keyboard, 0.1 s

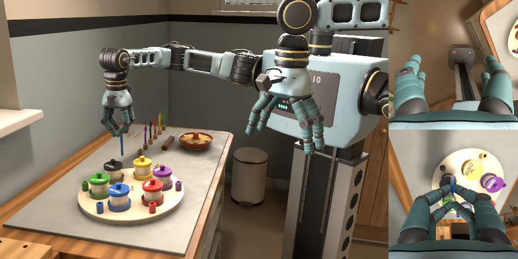R -227 364 1020, 1 100 1, 98 0 -21, 0, tips 19 -9 131, 19 6 131, -19 4 130, -19 -7 130. L 176 226 626, 0 100 0, -67 0 74, 112, tips 19 66 131, 19 -66 131, -19 -66 131, -19 66 131. Base. Camera 561, 1 33 94, 100 -2 0

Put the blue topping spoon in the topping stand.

R> a1 r3 s24
